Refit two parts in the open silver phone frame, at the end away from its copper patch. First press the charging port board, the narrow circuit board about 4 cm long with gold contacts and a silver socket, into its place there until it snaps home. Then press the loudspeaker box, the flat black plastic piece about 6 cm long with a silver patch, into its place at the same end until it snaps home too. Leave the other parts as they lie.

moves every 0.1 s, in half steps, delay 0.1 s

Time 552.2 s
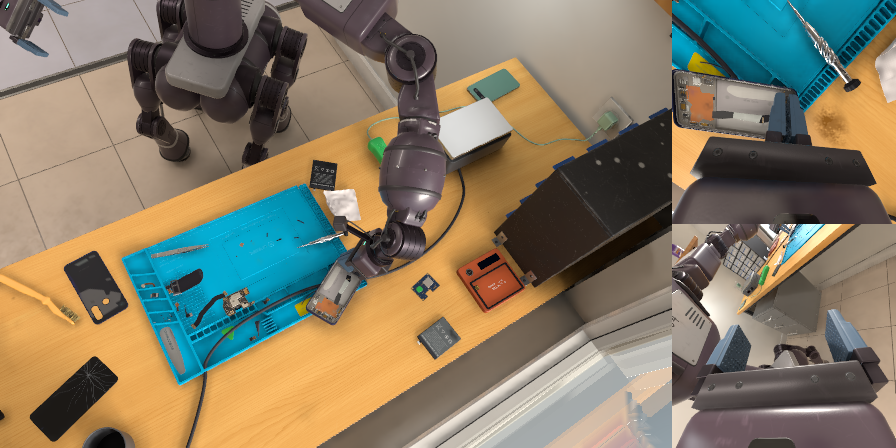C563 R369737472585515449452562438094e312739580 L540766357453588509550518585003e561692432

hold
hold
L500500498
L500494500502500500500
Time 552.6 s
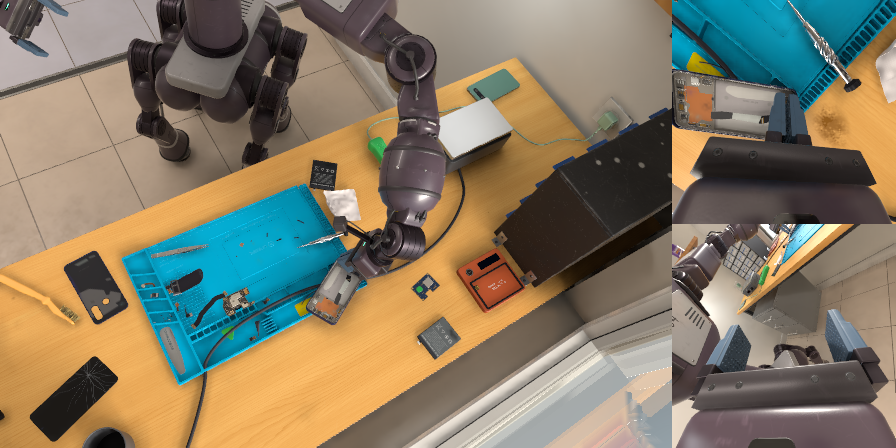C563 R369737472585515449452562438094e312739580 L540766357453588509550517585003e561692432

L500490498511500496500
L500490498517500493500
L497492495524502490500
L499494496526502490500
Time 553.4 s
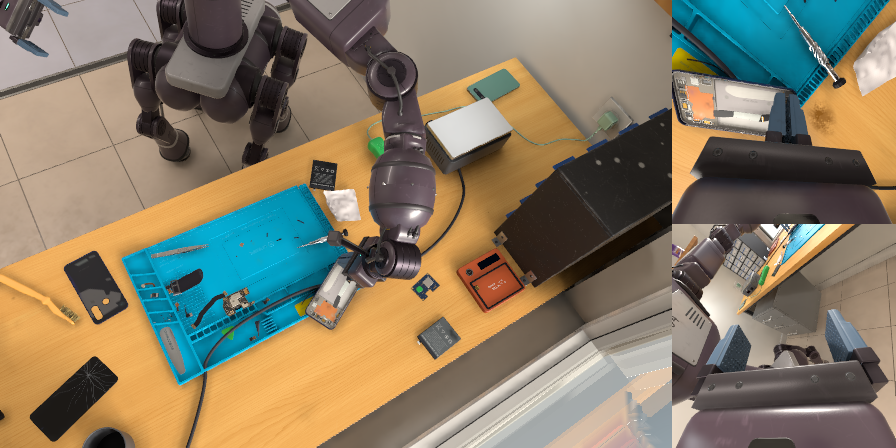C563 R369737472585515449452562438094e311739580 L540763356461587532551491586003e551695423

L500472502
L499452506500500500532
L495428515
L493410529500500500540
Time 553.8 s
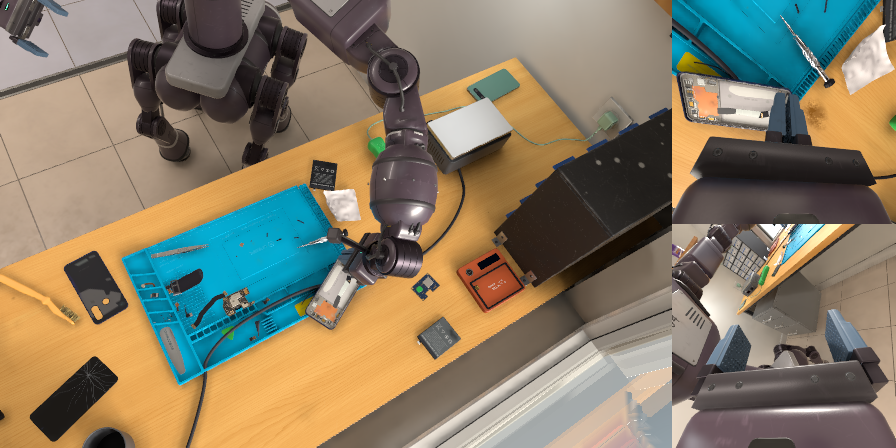C563 R369737472585515449452562438094e312739580 L539754357462586533551490586003e553690425

L489402541500500500540
L486410546500500500540
L488430539500500500540
L490450527500500500540
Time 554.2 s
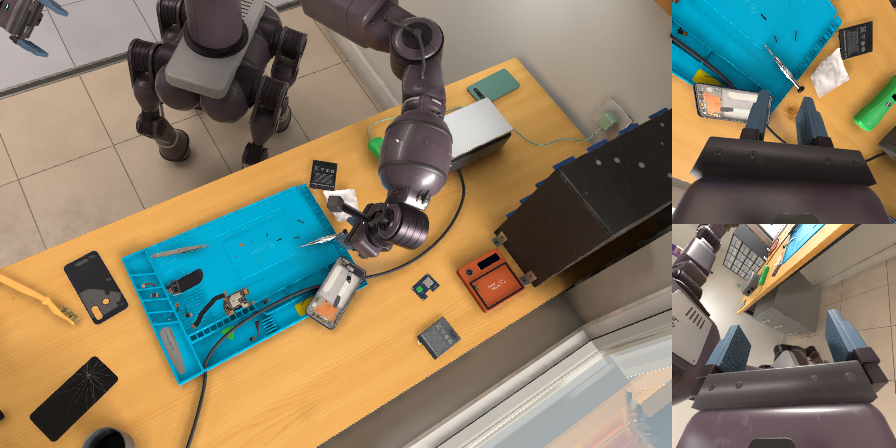C563 R369737472585515449452562438094e312739580 L537737365462587532550490586050e562679434

L494474513502500500540
L497492506502500500530
hold
hold
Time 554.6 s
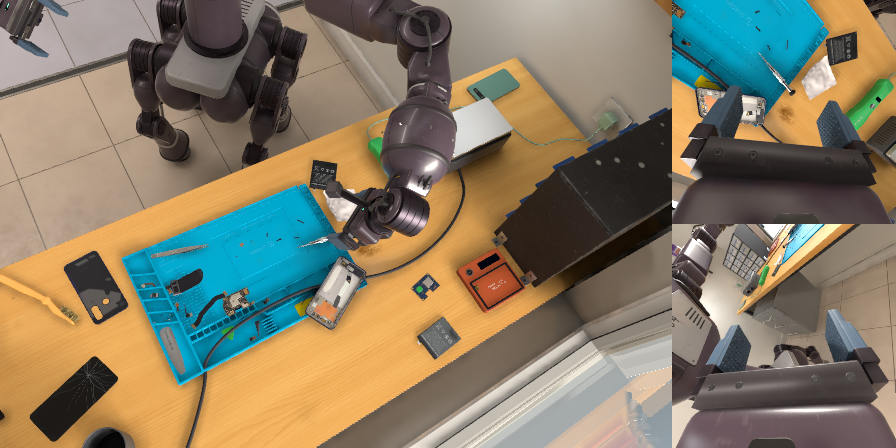C563 R369737472585515449452562438094e311739580 L536734366462587533550489586094e563678436

hold
hold
hold
L500500500
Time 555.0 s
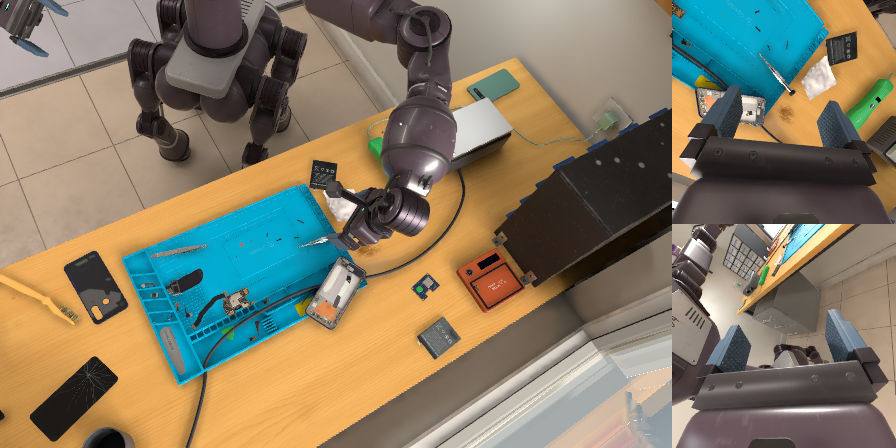C563 R369737472585515449452562438094e311739580 L536734366462587533550489586094e563678436

hold
hold
hold
hold
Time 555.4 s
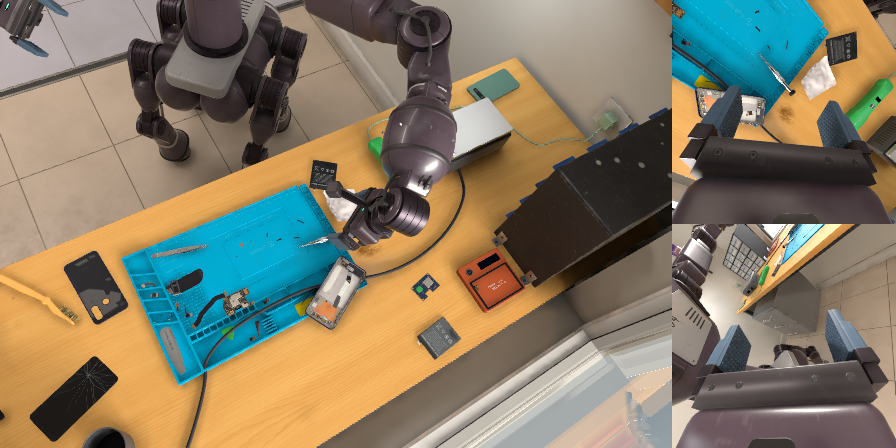C563 R369737472585515449452562438094e311739580 L536733366462587533550489586094e563678436

done
